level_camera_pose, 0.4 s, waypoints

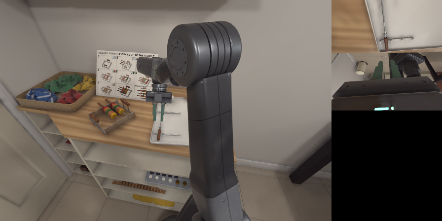R -33 434 478, -5 86 -50, 100 1 -8, 22. Base. Head 40 39. Camera 673, 0 63 78, 100 0 0
R492608369495586450600501492022 B500500500 E500500

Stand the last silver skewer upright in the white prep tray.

R493614375496587450600500492022
